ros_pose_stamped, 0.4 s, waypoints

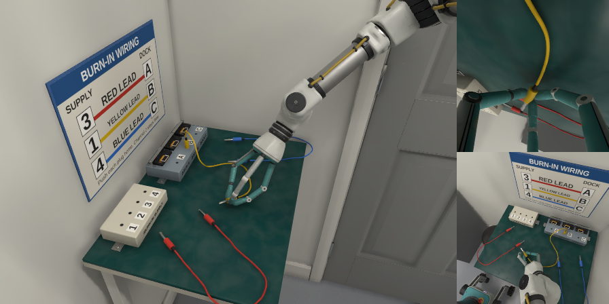R 485 -319 31, 43 56 -70, -80 61 0, 10, tips 0 -16 199, 7 4 198, -9 5 198. Base. Camera 319 288 669, 22 -76 -60, -96 -28 0
pose: {position: {x: 0.4850, y: -0.3192, z: 0.0312}, orientation: {x: -0.409, y: 0.828, z: 0.171, w: 0.344}}
gripper: {position: 0.0101}
thumb: {thumb_x: 0.0000, thumb_y: -0.0156, thumb_z: 0.1992}
index: {index_x: 0.0070, index_y: 0.0043, index_z: 0.1979}
middle: {middle_x: -0.0092, middle_y: 0.0050, middle_z: 0.1978}
base: {forward: 0.0000, left: 0.0000, turn_left: 0.000}

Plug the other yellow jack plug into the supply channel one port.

pose: {position: {x: 0.5055, y: -0.3044, z: 0.1027}, orientation: {x: -0.217, y: 0.894, z: 0.211, w: 0.332}}
gripper: {position: 0.0080}
thumb: {thumb_x: 0.0000, thumb_y: 0.0074, thumb_z: 0.1908}
index: {index_x: 0.0009, index_y: -0.0125, index_z: 0.1928}
middle: {middle_x: 0.0012, middle_y: -0.0110, middle_z: 0.1911}
base: {forward: -0.0001, left: 0.0000, turn_left: 0.000}
